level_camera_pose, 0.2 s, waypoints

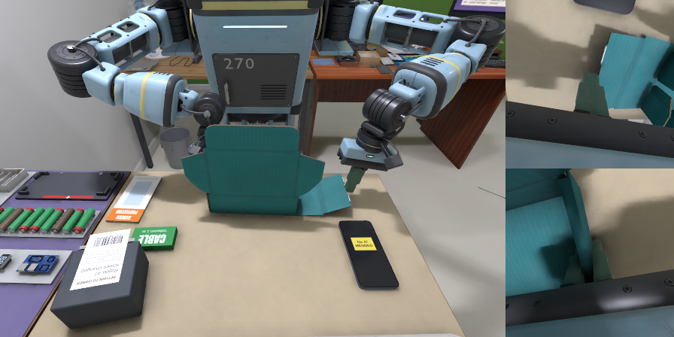R -106 472 524, -1 98 -21, -100 0 6, 9. L 242 450 496, -17 98 -6, -98 -16 6, 0. Base. Camera 1293, -1 62 79, 100 1 0
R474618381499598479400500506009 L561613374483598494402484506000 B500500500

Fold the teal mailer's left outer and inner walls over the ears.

R474619381500598479400501506007 L557607375463592490407464506000
